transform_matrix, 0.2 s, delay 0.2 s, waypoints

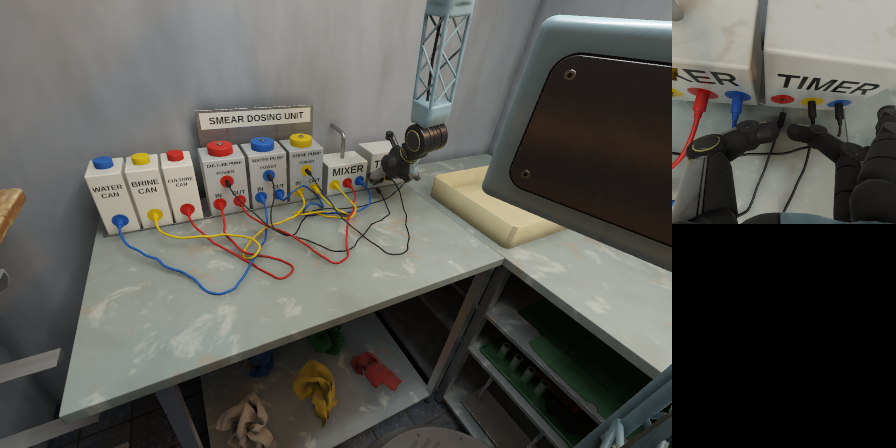R 708 -408 865, 60 -27 -76, -29 -95 11, 9, tips 0 -18 158, 30 120 161, 0 14 160, -30 121 160. Camera 119 391 1332, 59 -58 -56, -67 -74 7
matrix: 0.748 -0.290 0.597 0.708 -0.153 -0.951 -0.270 -0.408 0.646 0.110 -0.755 0.865; gripper: 0.009; thumb: 0.000 -0.018 0.158; index: 0.030 0.120 0.161; middle: 0.000 0.014 0.160; ring: -0.030 0.121 0.160

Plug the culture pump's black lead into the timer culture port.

matrix: 0.843 -0.340 0.417 0.657 -0.270 -0.938 -0.220 -0.378 0.466 0.072 -0.882 0.870; gripper: 0.019; thumb: 0.000 -0.022 0.158; index: 0.030 0.124 0.157; middle: 0.000 0.019 0.160; ring: -0.030 0.125 0.157
